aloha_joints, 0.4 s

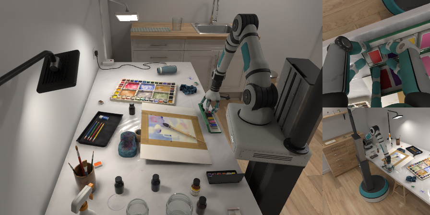R joints 75 42 114 16 31 -120, 210 -417 30, 11 14 -98, 85 50 16, 48, tips 0 -33 146, 25 -8 145, 18 25 146, -19 26 147, -30 -9 146. Torso joints 691. Base. Camera 390 914 891, 9 -83 -55, -99 -13 3
[1.307, 0.741, 1.982, 0.278, 0.541, -2.090, 0.30, 0.000, -0.033, 0.146, 0.025, -0.008, 0.145, 0.018, 0.025, 0.146, -0.019, 0.026, 0.147, -0.030, -0.009, 0.146, 0.691, 0.000, 0.000, 0.000]

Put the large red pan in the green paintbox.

[1.310, 0.719, 1.990, 0.273, 0.556, -2.087, 0.18, 0.000, -0.027, 0.144, 0.019, -0.006, 0.142, 0.012, 0.016, 0.142, -0.013, 0.018, 0.142, -0.019, -0.006, 0.142, 0.691, 0.000, 0.000, 0.000]
